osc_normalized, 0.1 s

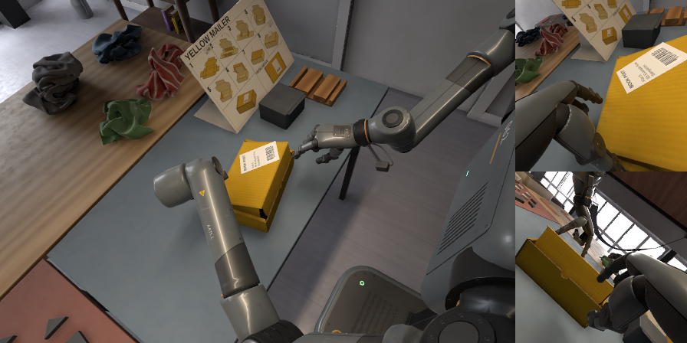R 429 -133 121, 42 14 -90, 82 37 44, 28, tips 17 22 124, 27 88 125, 6 44 75, -13 40 67. L 593 65 88, -29 -13 -95, -75 64 14, 71, tips 17 13 122, 29 -105 124, 6 -43 75, -13 -41 67. Base. Camera 230 311 794, 37 -41 -83, -83 -55 -10

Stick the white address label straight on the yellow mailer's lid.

[0.032, -0.047, 0.017, -0.033, 0.060, 0.085, 0.46, 0.002, -0.027, 0.000, -0.002, -0.018, 0.000, 0.000, 0.000, 0.000, 0.000, 0.000, 0.000, 0.000, 0.000, 0.000, 0.000, 0.000, 0.000, -0.47, 0.000, 0.000, 0.000, 0.000, 0.000, 0.000, 0.000, 0.000, 0.000, 0.000, 0.000, 0.000, 0.000, 0.000, 0.000]
